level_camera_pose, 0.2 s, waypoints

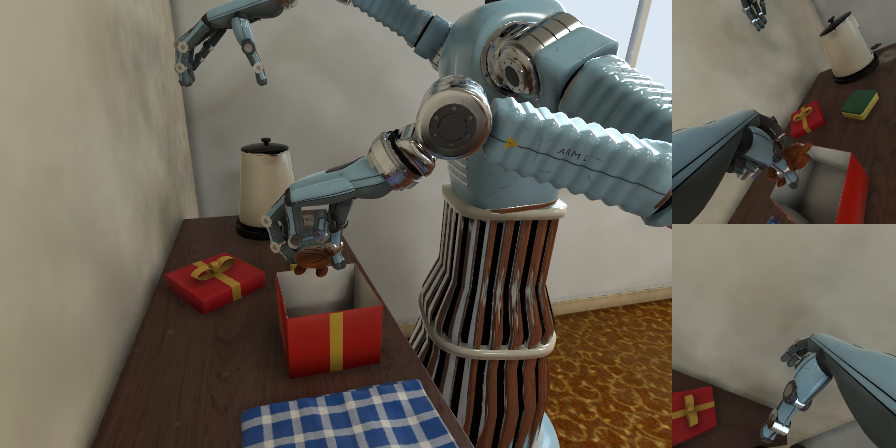R -198 5 731, 0 100 0, -100 0 0, 108, tips 16 23 126, 25 155 127, 7 155 127, -11 156 122, -28 156 103. L -28 222 469, -1 100 0, 91 1 -41, 48, tips 16 -56 128, 26 -121 127, 7 -120 127, -10 -65 58, -22 -63 51. Camera 1112, 0 36 93, 100 0 0
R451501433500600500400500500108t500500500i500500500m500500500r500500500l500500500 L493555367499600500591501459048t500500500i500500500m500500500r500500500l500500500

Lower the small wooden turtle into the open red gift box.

R450501433500600500400500500108 L499558368500600500590500456033t501494500i499505500m500503500l501500500
